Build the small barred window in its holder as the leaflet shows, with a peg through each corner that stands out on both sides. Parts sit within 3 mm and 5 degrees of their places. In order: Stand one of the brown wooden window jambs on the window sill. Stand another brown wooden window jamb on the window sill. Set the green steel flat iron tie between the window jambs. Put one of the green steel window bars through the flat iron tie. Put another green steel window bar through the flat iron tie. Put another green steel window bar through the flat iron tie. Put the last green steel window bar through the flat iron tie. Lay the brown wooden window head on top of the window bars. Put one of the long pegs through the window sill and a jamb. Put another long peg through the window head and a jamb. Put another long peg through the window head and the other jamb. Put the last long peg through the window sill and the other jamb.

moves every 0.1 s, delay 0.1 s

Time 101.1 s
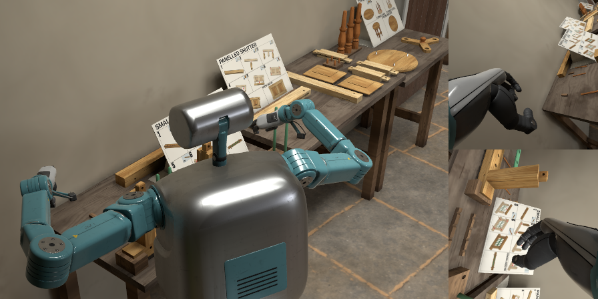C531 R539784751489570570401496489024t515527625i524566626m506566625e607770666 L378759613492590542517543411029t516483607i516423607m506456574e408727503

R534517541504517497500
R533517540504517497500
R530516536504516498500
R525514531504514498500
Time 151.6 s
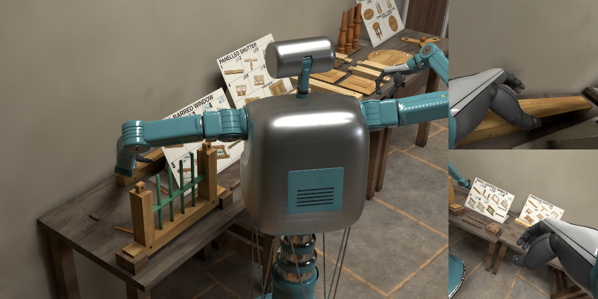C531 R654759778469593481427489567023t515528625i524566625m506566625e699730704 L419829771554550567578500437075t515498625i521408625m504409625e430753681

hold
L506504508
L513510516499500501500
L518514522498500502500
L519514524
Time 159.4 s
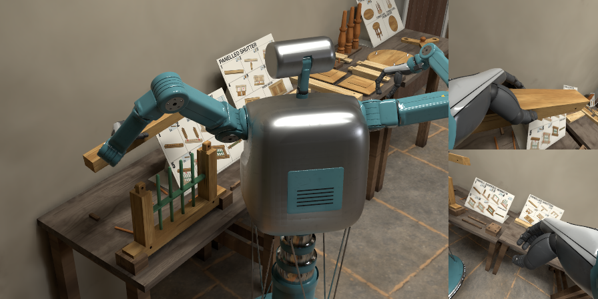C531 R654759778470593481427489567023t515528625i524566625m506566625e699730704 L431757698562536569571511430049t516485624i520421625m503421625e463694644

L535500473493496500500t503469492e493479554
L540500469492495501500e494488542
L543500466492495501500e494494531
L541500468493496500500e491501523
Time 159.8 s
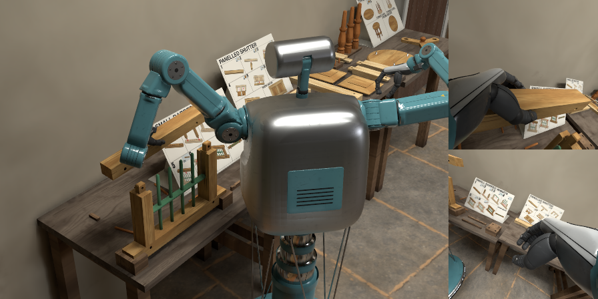C531 R654759778470593481427489567023t515528625i524566625m506566625e699730704 L447758686557544570576505435049t514485624i520421625m503421625e462684664

L535501474494497500500e488506516
L525501481495498499500e488507510
L516500487496499499500e493505504
L508500493
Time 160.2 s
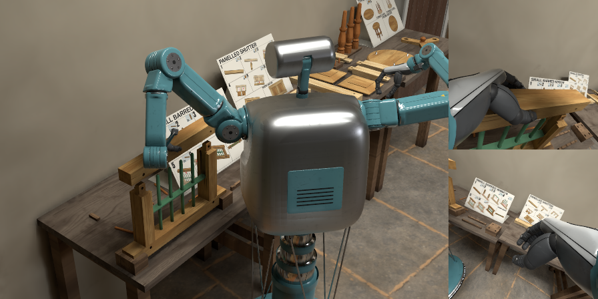C531 R654759778470593481427489567023t515528625i524566625m506566625e699730704 L459758677553549569579500439049t514485624i520421625m503421625e458685671

hold
hold
L500499499
hold
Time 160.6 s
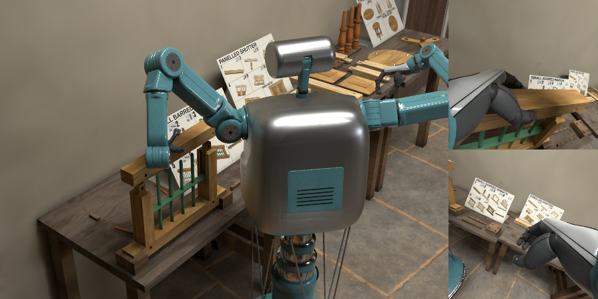C531 R654759778470593481427489567023t515528625i524566625m506566625e699730704 L461759676554550568579499439049t514485624i520421625m503420625e457685672

hold
hold
hold
hold
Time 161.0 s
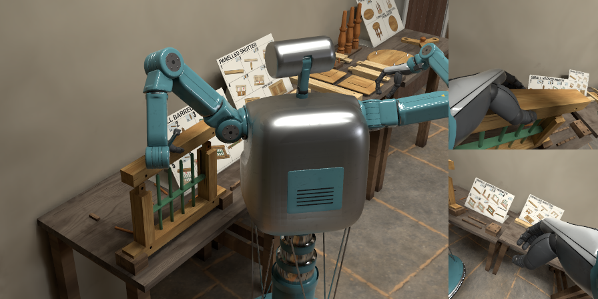C531 R654759778470593481427489567023t515528625i524566625m506566625e699730704 L461759675554550568579499439049t514485624i520421625m503420625e457685672

hold
hold
L500504500
L499510500500500501500
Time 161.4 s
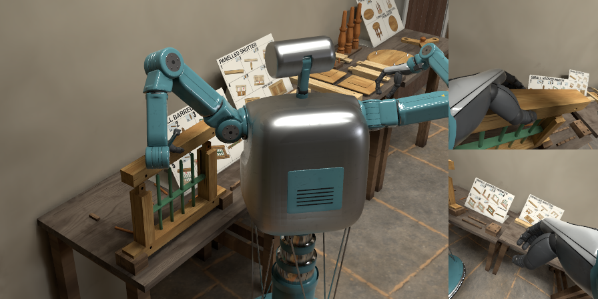C531 R654759778470593481427489567023t515528625i524566625m506566625e699730704 L461759675554550568579499439049t514485624i520421625m503420625e457685672

L499512499
L499510499500500501500
L500505499500500501500
hold
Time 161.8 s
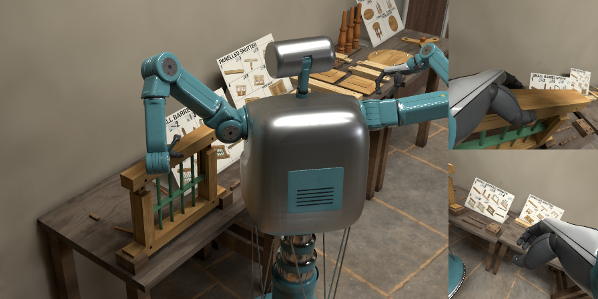C531 R654759778470593481427489567023t515528625i524566625m506566625e699730704 L460764675553550568579500439049t514485624i520421625m503420625e455688669

hold
L500499500
hold
hold
hold
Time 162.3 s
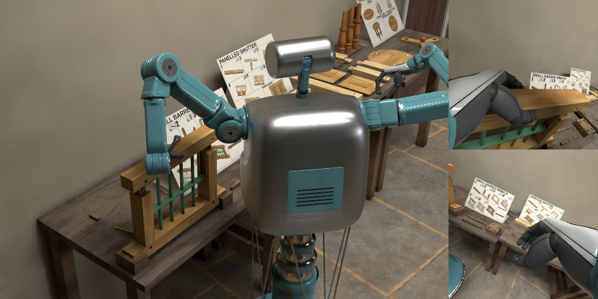C531 R654759778470593481427489567023t515528625i524566625m506566625e699730704 L460764675553551568579500439049t514485624i520421625m503420625e455688669

hold
hold
L501502499
L501506499
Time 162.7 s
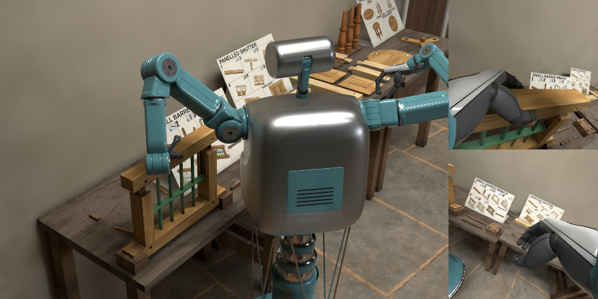C531 R654759778470593481427489567023t515528625i524566625m506566625e699730704 L460764675553551568579500439049t514485624i520421625m503420625e455688669

L500508499501500500500
L500508500
L500511500
L500513499
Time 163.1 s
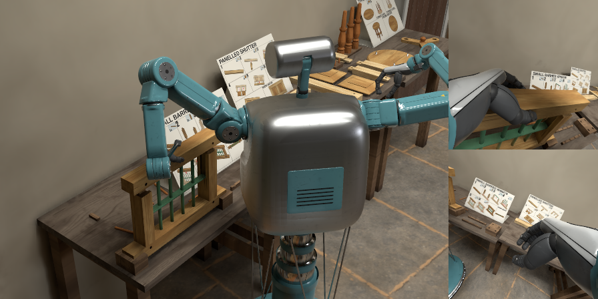C531 R654759778470593481427489567023t515528625i524566625m506566625e699730704 L461768675553550568579501439049t514485624i520421625m503420625e453690667

L500513499
L500511500
L500507500
hold
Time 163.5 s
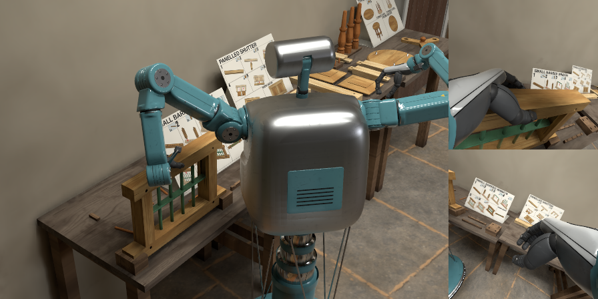C531 R654759778470593481427489567023t515528625i524566625m506566625e699730704 L460773675553550569579501439049t515485624i520421625m503420625e450694664

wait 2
L501502500t502484498i500511499m500506499
L501501500t499500500i499500500m500501500
L501501500500500500500t500501500i500499500m500499500
L501500500t500501500i500499500m500499500
Lt500502500i500499500m500498500
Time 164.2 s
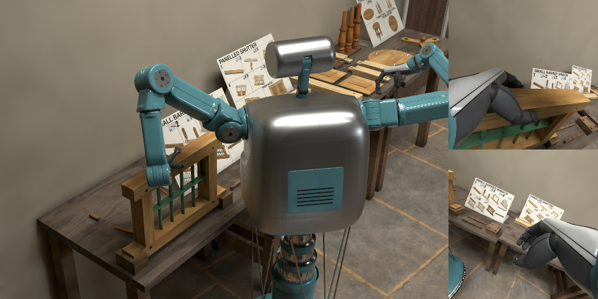C531 R654759778470593481427489567023t515528625i524566625m506566625e699730704 L460773675553550569579501438053t516486625i521419626m504419626e450695664

L500498499t500502500i500498500m500498500
L497491496t500509500i500492500m500492500
L494483493t500511500i500487500m500489500
L492478490i500491500m500492500
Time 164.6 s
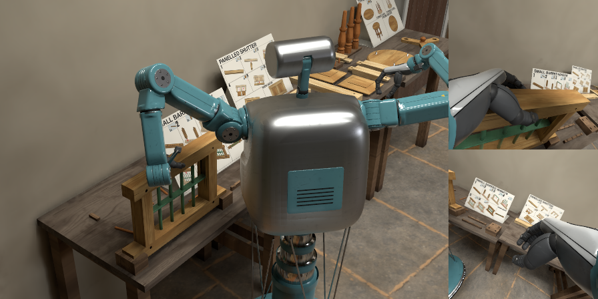C531 R654759778469593481427489567023t515528625i524566625m506566625e699730704 L460772675553550568579501438060t516490625i521415626m504415626e451694664

L492477490t500504500i500498500m500498500
L493480491501500500500
L496486494
L498493497
